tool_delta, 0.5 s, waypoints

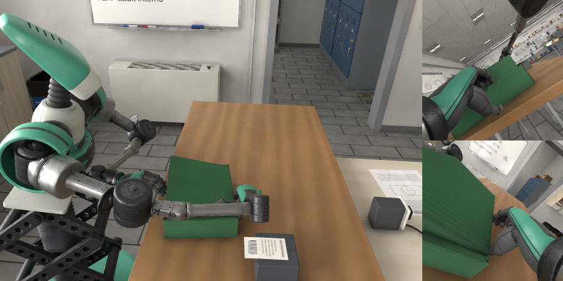R 95 747 875, -13 92 36, 2 -36 93, 63, tips 17 8 125, 21 87 126, 4 86 125, -12 87 122, -28 89 109. L -182 740 909, 76 59 -26, -57 81 16, 62, tips 14 -8 124, 21 -85 125, 4 -86 126, -12 -88 121, -28 -88 109. Base. Camera 1597, 0 49 87, 100 -1 0

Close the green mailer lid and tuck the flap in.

R500500500500500500501t499500499i500500500m500500500r500500500l500500500 L496493487501506504501t500500500i500500500m500500500r500501500 B500500500
